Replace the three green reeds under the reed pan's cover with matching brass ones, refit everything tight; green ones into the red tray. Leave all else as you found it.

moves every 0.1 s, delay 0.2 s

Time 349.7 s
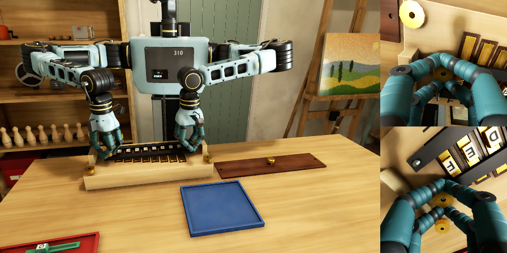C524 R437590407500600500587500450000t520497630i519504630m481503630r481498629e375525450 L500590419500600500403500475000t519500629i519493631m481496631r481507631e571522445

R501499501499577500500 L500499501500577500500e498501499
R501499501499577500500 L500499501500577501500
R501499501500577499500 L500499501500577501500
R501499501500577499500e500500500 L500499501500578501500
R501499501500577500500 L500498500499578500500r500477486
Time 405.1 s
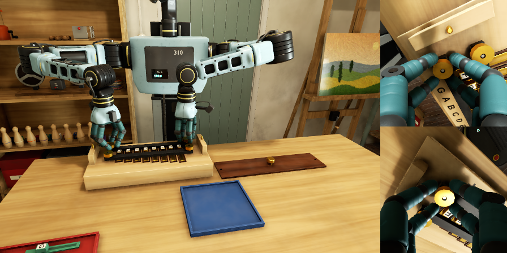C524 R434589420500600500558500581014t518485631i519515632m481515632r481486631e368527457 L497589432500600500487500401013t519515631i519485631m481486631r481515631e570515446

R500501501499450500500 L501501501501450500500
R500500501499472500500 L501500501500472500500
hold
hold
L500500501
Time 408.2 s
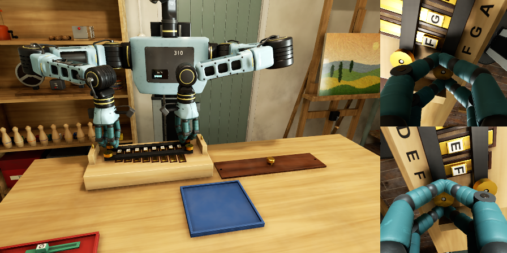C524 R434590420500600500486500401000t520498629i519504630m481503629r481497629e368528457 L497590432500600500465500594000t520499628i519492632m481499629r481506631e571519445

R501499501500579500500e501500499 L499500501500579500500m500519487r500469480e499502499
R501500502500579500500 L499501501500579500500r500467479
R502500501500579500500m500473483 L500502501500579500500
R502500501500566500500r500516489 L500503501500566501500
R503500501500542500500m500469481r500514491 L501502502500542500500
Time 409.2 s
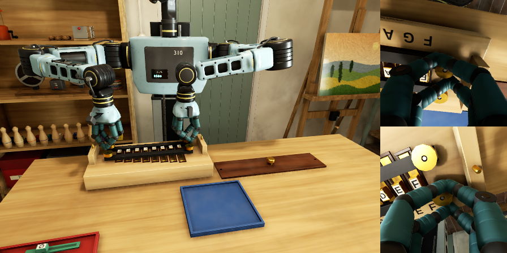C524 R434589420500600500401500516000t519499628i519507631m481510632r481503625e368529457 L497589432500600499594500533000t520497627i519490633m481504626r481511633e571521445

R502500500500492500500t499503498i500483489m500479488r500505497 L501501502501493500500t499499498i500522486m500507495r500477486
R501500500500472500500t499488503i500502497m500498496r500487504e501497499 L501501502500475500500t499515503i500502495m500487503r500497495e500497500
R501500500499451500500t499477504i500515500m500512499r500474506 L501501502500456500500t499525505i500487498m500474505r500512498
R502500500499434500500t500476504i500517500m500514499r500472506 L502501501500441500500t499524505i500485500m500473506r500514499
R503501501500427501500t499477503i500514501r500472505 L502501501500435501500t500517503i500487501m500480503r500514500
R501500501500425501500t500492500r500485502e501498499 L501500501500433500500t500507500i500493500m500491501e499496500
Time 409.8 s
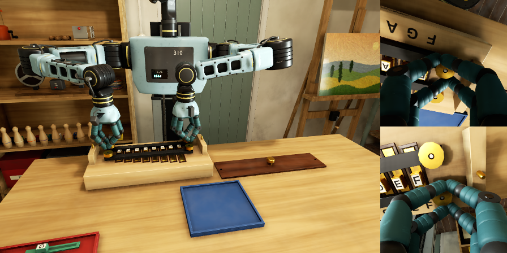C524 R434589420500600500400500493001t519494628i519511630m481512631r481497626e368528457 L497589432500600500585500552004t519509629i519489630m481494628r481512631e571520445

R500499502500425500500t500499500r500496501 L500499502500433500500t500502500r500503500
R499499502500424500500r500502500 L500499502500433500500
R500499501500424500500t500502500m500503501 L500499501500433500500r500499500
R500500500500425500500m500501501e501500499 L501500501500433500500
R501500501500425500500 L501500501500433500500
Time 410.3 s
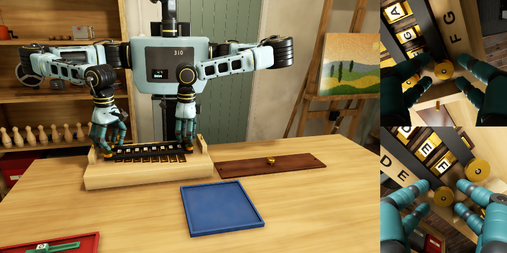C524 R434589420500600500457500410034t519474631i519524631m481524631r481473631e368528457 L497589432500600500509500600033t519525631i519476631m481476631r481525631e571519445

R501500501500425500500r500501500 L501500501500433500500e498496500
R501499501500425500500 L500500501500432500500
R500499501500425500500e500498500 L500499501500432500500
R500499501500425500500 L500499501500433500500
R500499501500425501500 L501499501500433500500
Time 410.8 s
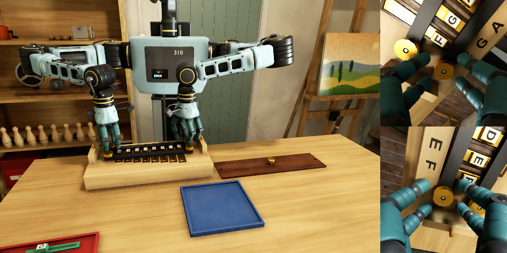C524 R434589420500600500558500419033t519475631i519524631m481525632r481475631e368528457 L497589432500600500424500565033t519525631i519475631m481476631r481524631e571518445

R500500500500425501500 L501500501500433500500e500496501
R500500500500425500500e501498499 L500500500500433499500
R500500501500424500500 L500500501500433499500
R500499501500424500500 L500499501500433499500
R500499501500424500500 L501499501500432500500
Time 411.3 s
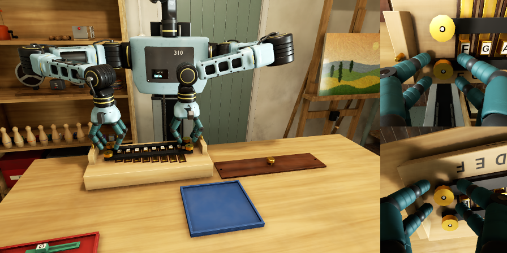C524 R434589420500600500599500511033t519475631i519524631m481525632r481476631e368528457 L497589432500600500403500475033t519525631i519475631m481476631r481524631e571517446

R500500501500425500500e500499500 L501499501500432500500
R500500500500425500500t500497501 L500500501500432500500
R500500501499425500500 L500500501500433500500e497495500
R501499501500425500500 L500500501500433500500
R501500502500425500500 L500500501500433500500
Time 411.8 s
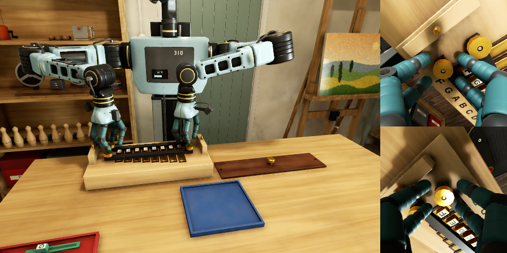C524 R434589420500600500538500593032t519476631i519524631m481525632r481476631e368527457 L497589432500600500465500406033t519525631i519476631m481476631r481524631e570515446

R501500502500429500500 L500500501500436500500
R504500504499448500500t500501500e501499499 L497500498500454500500
R507499506e503497497 L493499496
R510499508 L490499494500491500500
R510499509500497500500 L489499493
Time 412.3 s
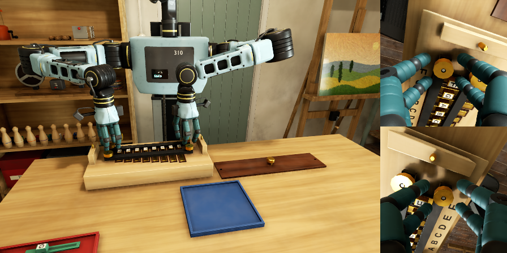C524 R435590420500600500443500582033t519475631i519524631m481525632r481476631e368528457 L497589432500600500551500414033t519525631i519476631m481476631r481524631e569514446

R507499507
R504499505
hold
hold
hold
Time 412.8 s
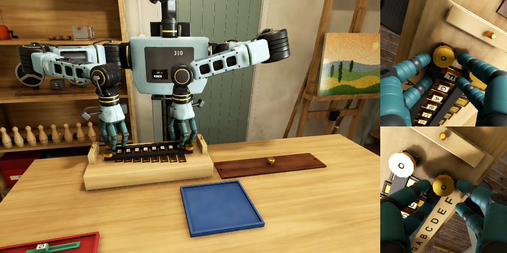C524 R438589423500600500435500576032t519476631i519524631m481525632r481476631e369527456 L493589429500600500558500419033t519525631i519476631m481476631r481524631e566514444

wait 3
L500501500
hold
hold
L501500501
hold
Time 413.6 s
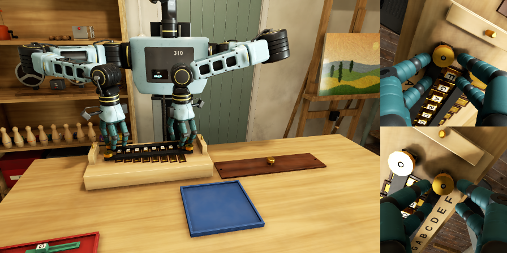C524 R438589423500600500435500576032t519476631i519524631m481525632r481476631e369527456 L493589429500600500558500418033t519525631i519476631m481476631r481524631e566514444

hold
R501500501t500506500i500490500m500494500r500510500 L501500502500502500500t500489500i500510500m500510500r500490500
L500501502500505500500t500495499i500507499m500508498r500492498
Rt500506500i500495500m500494500r500505500 Lt500497500i500503500m500504500r500496500
R500500501t500501500i500500499m500494500r500504500 Li500499500m500504500r500496500
Rt500506498i500491497m500493498r500506498 Lt500490497i500512496m500511496r500489496
Rt500514494i500479491m500482492r500518492 Lt500482493i500524490m500522490r500478490
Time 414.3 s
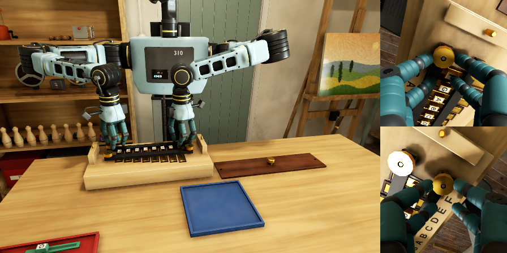C524 R438589423500600500435500576023t519480632i519519632m481519632r481484631e369527456 L493590429500600500555500416025t519520631i519480631m481482631r481518630e566514444

Rt500521491i500469485m500474486r500527486 Lt500478490i500532484m500527485r500473485
Rt500521490i500467483m500476486r500524486 Lm500519489r500481489
Rt500522491i500466483m500481489 Li500532484m500517490
Rr500518489
Ri500467483
R501499501500501500500 L500499502500502500500e499497500
R501500500500507500500 L500499503500508500500
R502500499500515500500 L499499504500516500500
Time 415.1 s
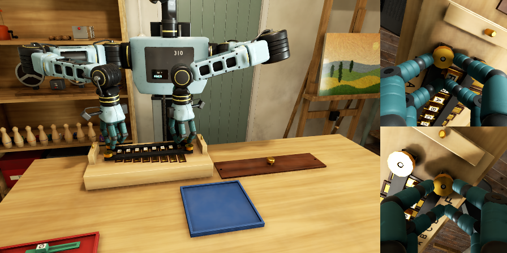C524 R438590423500600500435500576019t519482631i519518631m481506627r481496627e369527456 L493590429500600500554500416020t519518630i519481631m481495626r481505626e566515444

R502499498500521500500 L499499505500521500500
R502499498500522500500 L499499505500523500500
R502499499500517500500 L501500505500517500500
hold
hold
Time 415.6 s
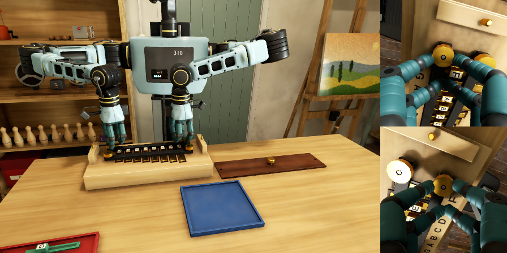C524 R438590422500600500450500587019t518482631i519518631m481506627r481496627e370527455 L492590430500600500537500407019t518517630i519482630m481495626r481505626e565514444

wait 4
R502500501
R503499501
hold
hold
R503499500499508500500 L504499502t500485494i500524489m500513493r500487493
R503499499499515500500i499467482 L504498502500502499500t500495498i500508497m500505498r500496498
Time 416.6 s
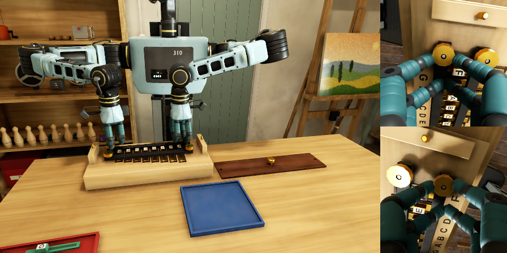C524 R438590422500600500457500590019t517482631i519518631m481506627r481496627e370527454 L492590430499600500529500404019t519517630i519482630m481495626r481505626e565514444

R503499499500521500500t501521490i499467482 L504498503500507500500t500501500i500499500m500499500r500501500
R503499498500523500500i499467482 L503499504500514500500t500503500i500497500m500497500r500503500
R503499498500524500500i498467482 L503499505500519500500t500504500i500496500m500495500r500504500
R503499497500522500500i498466482 L501500504500520500500t500506501i500495500m500488503r500511503
R502499498500516500500i498466482 L500500503500515500500t500506501i500497500m500487504r500513504
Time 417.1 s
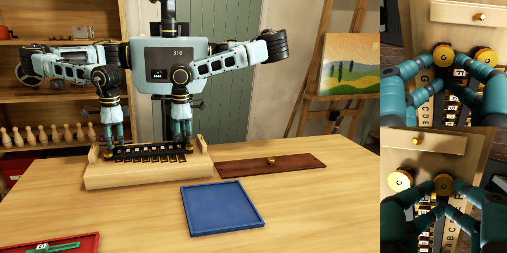C524 R439590421500600500474500597020t517482631i519518631m481506627r481496627e370527454 L492589431500600500523500403024t518520630i519479631m481493627r481508627e566514444

Ri498466482 Lt500502500m500488503r500512503
R502499500499505500500i498466482 L501499501t500499500m500492502r500508502
Ri498466482 Lt500499500r500505501
Ri498466482
Ri498466482
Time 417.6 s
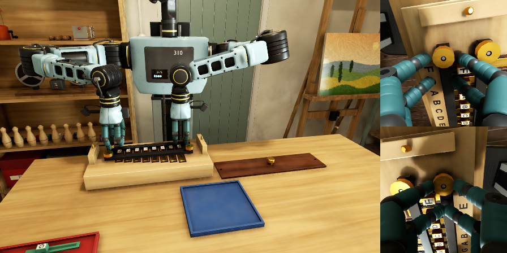C524 R439590420500600500493500600020t517482631i519518631m481506627r481496627e371528454 L492590432500600501505501400033t518525631i519475631m481478630r481521630e566515444

R502499500500505500500i498466482 Lm500499500
R502499499500513500500i497466482e502498498
R502499498500521500500i497466482
R501499497500526500500t502522491i497466482
R500500497500523500500i497466481 L501500501
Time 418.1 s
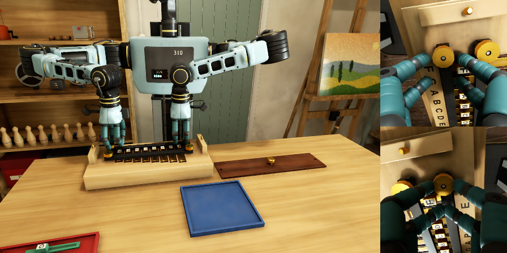C524 R439590420500600500501500600020t517482631i519519631m481506627r481496627e371528454 L492589432500600501505501400033t518524631i519475631m481476631r481524631e566515444

Ri497467482
R497499500499507500500i497467482
Ri497467482
Ri497467482
Ri497467482
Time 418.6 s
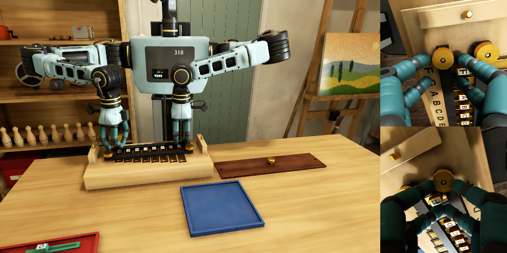C524 R440590419500600500524500597018t518483631i519517631m481506627r481496627e371528453 L493590432500600501505501400033t518524631i519475631m481476631r481524631e566515444

Rt501516493i497474487m500486492r500514492
Rt500505498i499491497m500495498r500505498
R497498502500497500500t500499500i500501500m500501500r500499500
R497498505500482501500t500497500i500503500m500503500r500497500
R498499508500464501500t501496500i500504500m500505500r500495500e498497502
R499499510500450500500t501493500i500506499m500511502r500487502e497497503
R499499509500447500500t501493500i500505499m500512503r500486503
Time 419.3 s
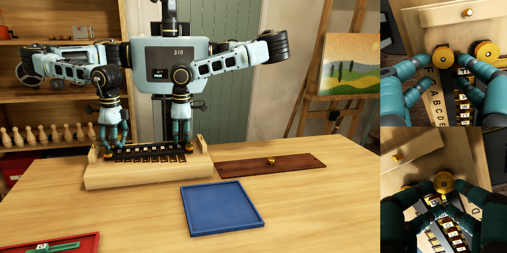C524 R439589419500600500515500599025t517479631i519521632m481509628r481493627e371528453 L493589432500600501505501400033t518524631i519475631m481476631r481524631e566515444

R500499507500461500500t501498500i500502500m500511503r500487503
R500500504500478500500t500501500m500507502
Ri500499500m500504501r500495501
Rm500503500
Rm500502500
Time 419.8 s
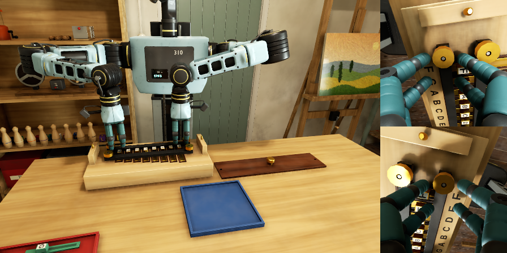C524 R439589422500600500460500592034t519475631i519525631m481522631r481478630e370527454 L492589432500600501505501400033t518524631i519475631m481476631r481524631e566515444

hold
hold
R500499501
R499499500
hold
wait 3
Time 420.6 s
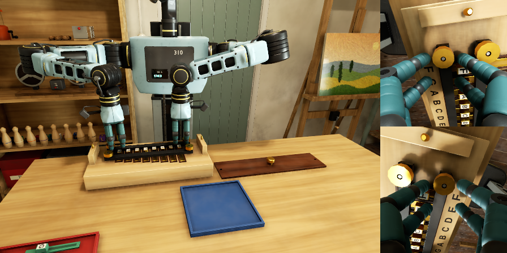C524 R439589422500600500459500591033t518475631i519525631m481524631r481476631e370527455 L492589432500600500505501400033t518524631i519475631m481476631r481524631e566515444

R501500501500504501500t500511500i500489500m500490500r500510500 L501500501t500490500i500510500m500510500r500490500
R501501501500507501500t500509498i500486496m500486496r500513497 Lt500491498i500514496m500514496r500487496
Rt500503500i500496500m500497500r500503500 Lt500497500i500503500m500503500r500497500
R500500500500504500500i500501500m500497501r500503501 Li500499500m500503501r500497501
R500500500t500512496i500483494m500486495r500514495 L501500501t500485495i500522492m500518493r500482493
Rt500526488i500462479m500466480r500534480 Lt500471485i500541475m500537476r500463476
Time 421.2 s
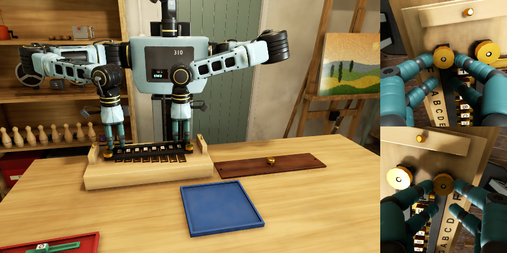C524 R439590422500600500465500594023t518480631i519520631m481516630r481484630e370527454 L493590432500600500505500400023t518520631i519480631m481484630r481516630e566515444

Rt500536477i500451460m500457462r500543462 Lt500465477i500549460m500543462r500458462
Rt500533479i500452462m500466470r500534470 Lt500467480i500547463m500533471r500467471
Rt500533480i500452463m500467472r500533472 Lt500469482i500546465m500532473r500469474
Rt500532481i500453464m500468473r500532473
Lm500531474
R501499501499501500500t501531482m500468474r500532474 L500499502499501500500t500470482i500545466r500470475
R501499500499507500500i500453465 L500499502499505500500
R501499499499513500500 L500499503499509500500t500470483
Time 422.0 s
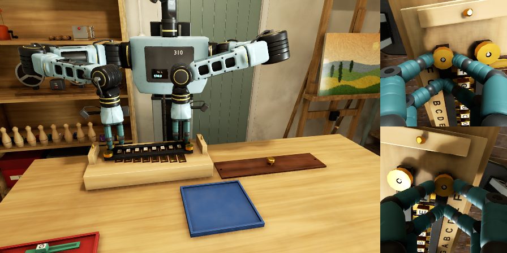C524 R439590421500600500466500594018t518484629i519518631m481505626r481495626e370527454 L493590432500600501505501400019t518517630i519482631m481495626r481504626e566515444

R501499499500518500500m500469474 L500500504500513500500m500531475
R501499498500520500500 L501500504500514500500
R501499498500521500500 L501499504500515500500
R501499498499522500500 L501499504499515500500
R501499498499522500500t501531483i500454465m500469475r500531475 L501499504499516500500
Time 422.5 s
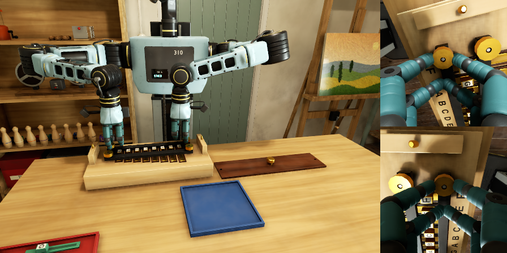C524 R439590421500600500481500598019t518483630i519518631m481505626r481495626e370527454 L493590432500600500493500400019t519517630i519482630m481495626r481505626e566515444

R501499498499521500500 L501499504500515500500
R501499499500516500500 L501500503500511500500
hold
hold
hold
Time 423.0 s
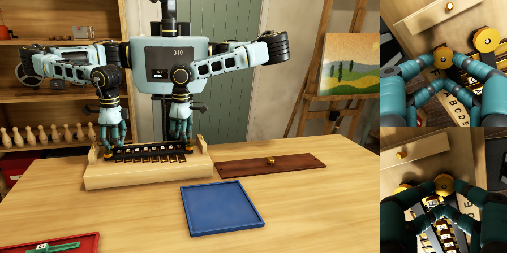C524 R439590420500600500509500600019t517483630i519518631m481505626r481495626e371528454 L493590433500600500474500403019t520517630i519482631m481495626r481505626e566516444

hold
hold
L501499502500503500500
L501499503500508500500
L502499504500514500500
L502500504499519500500
